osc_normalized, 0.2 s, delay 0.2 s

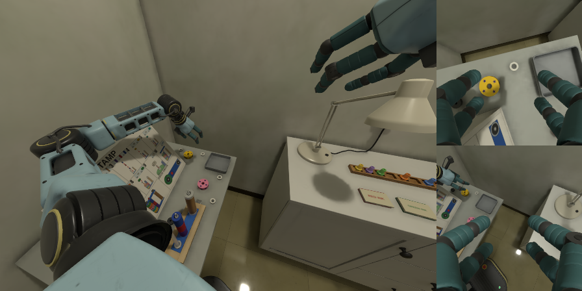R 447 75 532, 42 50 -76, 76 -65 0, 42, tips 19 -29 131, 19 29 131, -19 29 131, -19 -28 131. L 470 526 163, 42 5 -91, 14 -99 1, 63, tips 19 40 131, 19 -40 131, -19 -40 131, -19 40 131. Base. Head 40 41. Camera 117 57 606, 57 49 -66, 65 -76 0

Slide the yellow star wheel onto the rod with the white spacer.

[0.000, 0.000, 0.000, 0.000, 0.000, 0.000, 0.25, 0.000, 0.000, 0.000, 0.000, 0.000, 0.000, 0.000, 0.000, 0.000, 0.000, 0.000, 0.000, 0.007, 0.086, -0.182, 0.004, -0.007, 0.034, -0.15, 0.000, 0.000, 0.000, 0.000, 0.000, 0.000, 0.000, 0.000, 0.000, 0.000, 0.000, 0.000, 0.000, 0.000, 0.000, 0.000, 0.000]
